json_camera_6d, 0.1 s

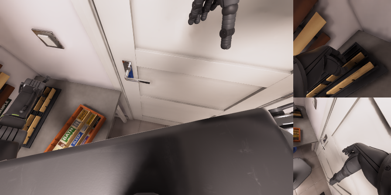R 110 -122 228, 7 61 79, -29 -75 60, 81, tips 13 -10 103, 18 89 104, 3 90 105, -11 90 102, -24 88 86. L -616 -10 745, -8 39 92, 98 22 -1, 12, tips 13 -27 104, 20 -52 106, 5 -52 105, -8 -34 56, -18 -33 50. Base. Head -12 66. Camera 729, 0 -41 -91
{"right": {"position": [0.110, -0.122, 0.228], "rotation": [-0.956, 0.269, -0.119, -0.285, -0.746, 0.602], "gripper": 0.081, "thumb": [0.013, -0.010, 0.103], "index": [0.018, 0.089, 0.104], "middle": [0.003, 0.090, 0.105], "ring": [-0.011, 0.090, 0.102], "little": [-0.024, 0.088, 0.086]}, "left": {"position": [-0.616, -0.010, 0.745], "rotation": [0.205, -0.894, 0.398, 0.976, 0.219, -0.010], "gripper": 0.012, "thumb": [0.013, -0.027, 0.104], "index": [0.020, -0.052, 0.106], "middle": [0.005, -0.052, 0.105], "ring": [-0.008, -0.034, 0.056], "little": [-0.018, -0.033, 0.050]}, "base": [0.000, 0.000, 0.000], "head": [-0.202, 1.151]}

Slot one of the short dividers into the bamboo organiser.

{"right": {"position": [0.110, -0.122, 0.228], "rotation": [-0.956, 0.270, -0.119, -0.285, -0.746, 0.601], "gripper": 0.081, "thumb": [0.013, -0.010, 0.103], "index": [0.018, 0.089, 0.104], "middle": [0.003, 0.090, 0.105], "ring": [-0.011, 0.090, 0.102], "little": [-0.024, 0.088, 0.086]}, "left": {"position": [-0.615, -0.007, 0.752], "rotation": [0.206, -0.894, 0.397, 0.975, 0.220, -0.009], "gripper": 0.012, "thumb": [0.013, -0.027, 0.104], "index": [0.019, -0.052, 0.106], "middle": [0.005, -0.052, 0.105], "ring": [-0.008, -0.034, 0.055], "little": [-0.018, -0.033, 0.049]}, "base": [0.000, 0.000, 0.000], "head": [-0.202, 1.150]}
